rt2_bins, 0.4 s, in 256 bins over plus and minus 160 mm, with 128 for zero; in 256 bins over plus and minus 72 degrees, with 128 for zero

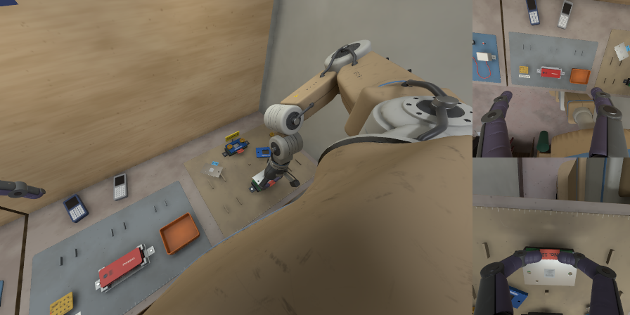R 183 -332 45, -1 0 -100, 13 99 0, 22, tips 0 -22 130, 0 17 130. L 358 198 373, 0 0 -100, 0 -100 0, 126, tips 0 75 146, 0 -74 147. Base. Head -42 54. Camera 71 -50 606, 43 -39 -82, -67 -75 0

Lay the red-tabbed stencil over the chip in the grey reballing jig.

0 127 127 125 128 127 126 240 128 128 127 128 128 128 128 128 128 128 128 128 0 128 128 128 128 128 128 128 128 128 128 128
